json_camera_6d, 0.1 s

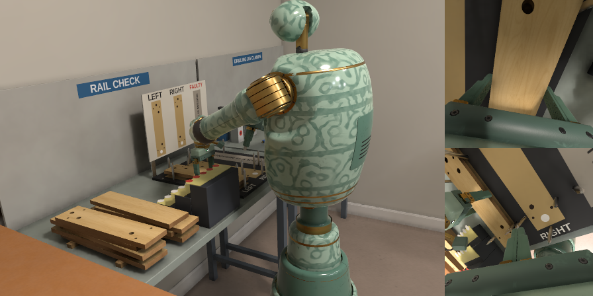R 104 -18 1676, -29 96 6, 80 20 56, 0. L -75 108 1663, 6 96 29, -54 28 -79, 91. Base. Camera 623, -6 -95 -29
{"right": {"position": [0.104, -0.018, 1.676], "rotation": [-0.526, -0.214, 0.823, 0.800, 0.204, 0.564], "gripper": 0.000}, "left": {"position": [-0.075, 0.108, 1.663], "rotation": [0.838, 0.105, -0.536, -0.543, 0.275, -0.794], "gripper": 0.091}, "base": [0.000, 0.000, 0.000]}

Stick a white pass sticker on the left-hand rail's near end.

{"right": {"position": [0.100, -0.013, 1.664], "rotation": [-0.504, -0.219, 0.835, 0.803, 0.239, 0.547], "gripper": 0.000}, "left": {"position": [-0.075, 0.121, 1.667], "rotation": [0.838, 0.106, -0.535, -0.542, 0.276, -0.794], "gripper": 0.080}, "base": [0.000, 0.000, 0.000]}
